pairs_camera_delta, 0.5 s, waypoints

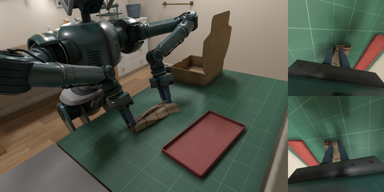R -53 103 728, 42 86 28, -61 4 79, 20. L 105 24 851, 28 95 15, 60 -5 -79, 20. Base. Camera 468, -6 -87 -49

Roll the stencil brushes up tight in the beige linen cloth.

R: position x=+1 y=-32 z=-23 rotation rx=+7.5 ry=-4.2 rz=+6.5 grip=+10 | L: position x=+1 y=-33 z=-22 rotation rx=+7.4 ry=-3.9 rz=+6.0 grip=+10
